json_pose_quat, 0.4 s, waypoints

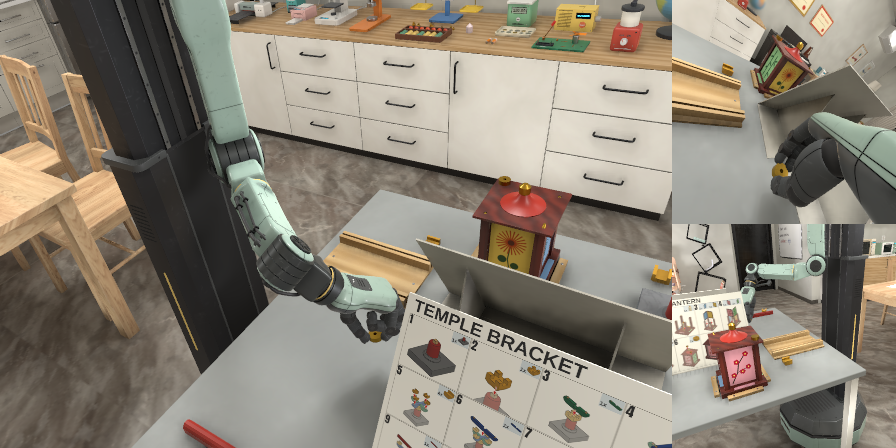R 413 -91 98, 7 0 -100, 68 73 4, 17, tips 20 38 148, 30 75 150, 8 73 149, -13 51 67. Base. Camera 744 -626 824, -47 65 -60, 85 51 -11
{"arm": {"position": [0.413, -0.091, 0.098], "rotation": [0.031, 0.365, 0.930, 0.010], "gripper": 0.017, "thumb": [0.020, 0.038, 0.148], "index": [0.030, 0.075, 0.150], "middle": [0.008, 0.073, 0.149], "ring": [-0.013, 0.051, 0.067]}, "base": [0.000, 0.000, 0.000]}

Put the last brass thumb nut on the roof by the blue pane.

{"arm": {"position": [0.394, -0.053, 0.143], "rotation": [0.064, 0.216, 0.974, 0.013], "gripper": 0.003, "thumb": [0.021, 0.049, 0.145], "index": [0.030, 0.069, 0.148], "middle": [0.008, 0.069, 0.148], "ring": [-0.013, 0.051, 0.068]}}
